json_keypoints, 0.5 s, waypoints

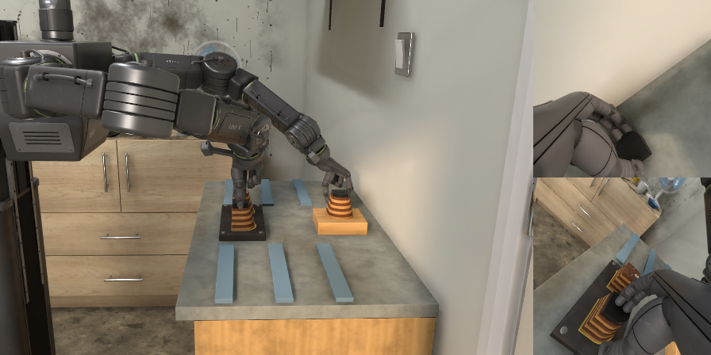R 432 -76 87, 0 1 -100, -1 100 1, 44, tips 12 11 105, 20 67 105, 5 68 106, -9 34 56, -18 33 50. L 687 160 12, 0 0 -100, -99 -17 0, 30, tips 13 -15 105, 20 -57 106, 5 -57 106, -9 -36 47, -18 -35 43. Base. Camera 439 -1103 423, 5 96 -27, 100 -4 2
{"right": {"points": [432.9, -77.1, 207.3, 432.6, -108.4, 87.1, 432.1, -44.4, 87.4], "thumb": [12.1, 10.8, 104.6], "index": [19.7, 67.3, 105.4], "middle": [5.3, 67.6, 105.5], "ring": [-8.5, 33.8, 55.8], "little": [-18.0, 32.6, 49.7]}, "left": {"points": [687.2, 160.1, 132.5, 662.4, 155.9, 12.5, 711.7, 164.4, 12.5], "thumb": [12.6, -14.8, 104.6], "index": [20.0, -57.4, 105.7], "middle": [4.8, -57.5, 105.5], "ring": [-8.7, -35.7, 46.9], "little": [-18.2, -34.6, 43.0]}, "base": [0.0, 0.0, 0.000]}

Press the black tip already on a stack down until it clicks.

{"right": {"points": [429.7, -46.8, 196.6, 429.6, -79.1, 76.7, 429.2, -15.4, 76.5], "thumb": [12.2, 10.2, 104.6], "index": [19.7, 66.7, 105.4], "middle": [5.3, 67.6, 105.6], "little": [-17.5, 32.7, 49.3]}, "left": {"points": [687.1, 160.5, 132.3, 669.6, 157.6, 12.4, 704.2, 163.6, 12.3], "thumb": [13.5, -28.5, 102.3], "index": [19.1, -51.1, 104.3], "middle": [4.8, -51.0, 103.5], "ring": [-9.0, -35.0, 47.2], "little": [-17.8, -34.6, 43.1]}, "base": [0.0, -0.2, 0.000]}
